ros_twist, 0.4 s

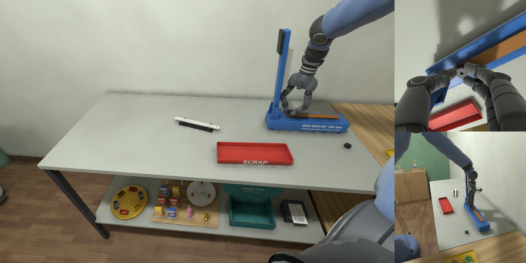R 605 -745 102, 2 4 -100, -89 -45 -4, 13, tips 0 -19 176, 15 17 178, -15 17 178. Camera 131 -44 590, 69 -32 -65, -42 -91 0

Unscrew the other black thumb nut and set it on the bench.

twist: {linear: {x: 0.000, y: -0.001, z: 0.002}, angular: {x: 0.00, y: 0.02, z: -0.34}}
gripper: {position: 0.023}
thumb: {thumb_x: 0.000, thumb_y: -0.023, thumb_z: 0.003}
index: {index_x: 0.000, index_y: 0.024, index_z: 0.002}
middle: {middle_x: 0.000, middle_y: 0.021, middle_z: 0.000}
